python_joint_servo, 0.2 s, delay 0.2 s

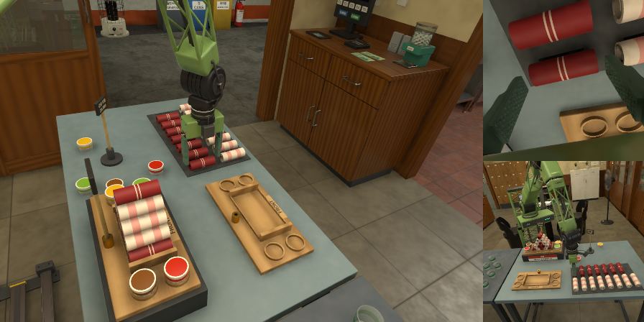R joints -4 53 106 0 21 -59, 846 54 45, 0 0 -100, 89 -45 0, 93. Torso joints 736. Base. Camera 255 -402 595, 70 38 -60, 53 -84 9
arm.servo_j([-0.069, 0.920, 1.848, 0.001, 0.374, -1.033])
arm.gripper.move(0.093)
torso.move(0.736)
base.move(0.000, 0.000, 0.000)

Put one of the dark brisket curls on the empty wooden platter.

arm.servo_j([-0.069, 0.947, 1.848, 0.000, 0.346, -1.032])
